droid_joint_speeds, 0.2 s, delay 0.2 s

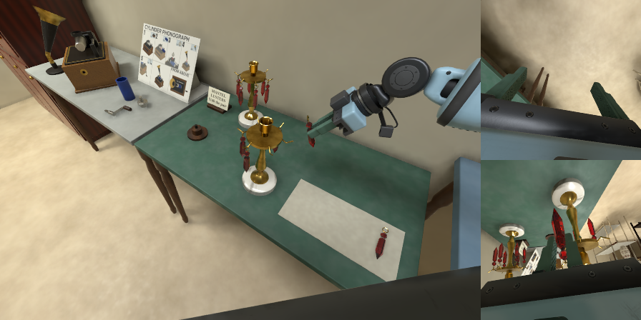R joints 120 63 -100 100 112 -52 -33, 557 -265 239, 29 54 -79, -88 48 0, 16. L joints 137 78 -94 113 -78 105 -143, 399 420 328, 0 0 -100, 0 100 0, 110. Torso joints 437. Base. Camera 175 -12 586, 66 -10 -75, -15 -99 0

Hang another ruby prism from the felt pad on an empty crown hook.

[-0.13, 0.06, -0.06, 0.26, -0.22, 0.26, 0.19, 0.89, 0.00, 0.00, 0.00, 0.00, 0.00, 0.00, 0.00, 0.00, 0.000, 0.000, 0.000, 0.00]
